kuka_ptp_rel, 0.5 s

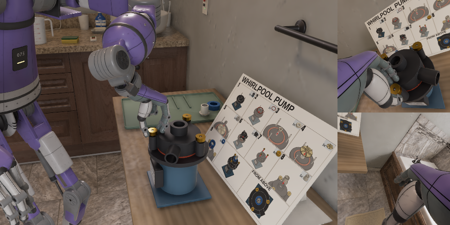R joints 16 27 25 130 36 -94 1, 392 -344 222, 0 0 -100, 100 0 0, 96, tips 15 -12 123, 21 106 124, 4 106 125, -13 107 122. L joints 104 6 -103 85 64 -107 147, 490 14 203, 0 -1 -100, -40 -92 1, 29, tips 14 -24 125, 24 -68 126, 6 -69 125, -10 -41 65. Torso joints 470. Base. Camera 828 -572 596, -40 80 -45, 89 45 1

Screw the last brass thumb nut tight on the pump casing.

R: PTP_REL {A1 0.25, A2 0.14, A3 0.15, A4 0.14, A5 0.21, A6 -0.24, A7 0.10}
L: PTP_REL {A1 -0.41, A2 -4.49, A3 1.21, A4 -11.78, A5 8.63, A6 -3.81, A7 12.04}
L: GRIP(22.2)
L: SET_thumb({thumb_x 0.0, thumb_y -4.7, thumb_z 0.1})
L: SET_index({index_x 0.0, index_y 6.2, index_z 0.0})
L: SET_middle({middle_x 0.2, middle_y 4.3, middle_z -0.2})
SET_torso({t1 -1.3})
